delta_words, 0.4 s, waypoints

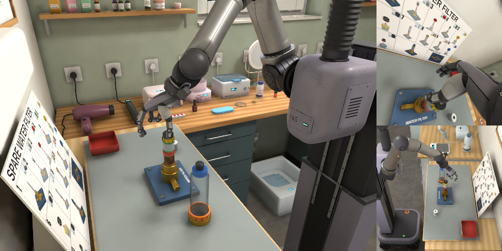R -87 328 612, -2 99 -15, -97 2 24, 56, tips 12 5 105, 20 74 106, 5 74 106, -8 34 55. Base. Camera 533, 0 45 89, 100 1 0

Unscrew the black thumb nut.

R right 29 up 11 away 40 tipaway 9 cw 21 tipright 3t500499500i500500500m500500500r499500500 B500500500
